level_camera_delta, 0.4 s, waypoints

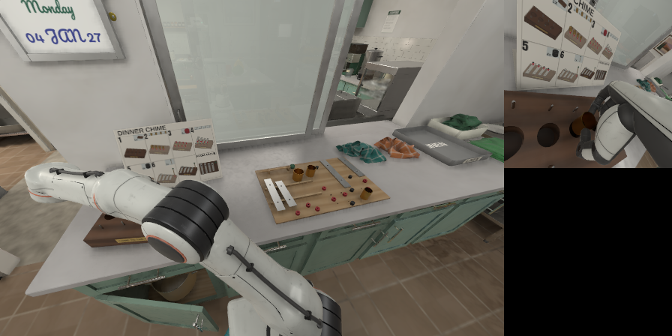R -420 541 427, 3 100 2, 52 -3 85, 20, tips 24 37 154, 24 95 156, 9 64 89, -14 61 79, -31 59 73. Base. Camera 1563, 0 64 77, 100 0 0

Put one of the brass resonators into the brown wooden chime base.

R497504497500500502485t501505498i500495498m500500500r500500500l501500500
